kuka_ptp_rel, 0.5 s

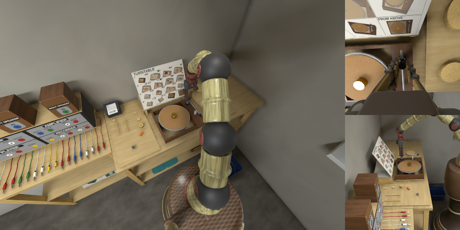R joints 22 35 14 78 0 53 -25, 661 -258 148, -1 1 -100, 3 -100 -1, 20. Torso joints 277. Base. Camera 48 158 900, 54 -24 -81, -41 -91 0

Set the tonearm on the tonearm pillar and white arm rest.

PTP_REL {A1 0.00, A2 0.32, A3 0.19, A4 -0.04, A5 0.00, A6 -0.48, A7 -0.01}
GRIP(0.4)
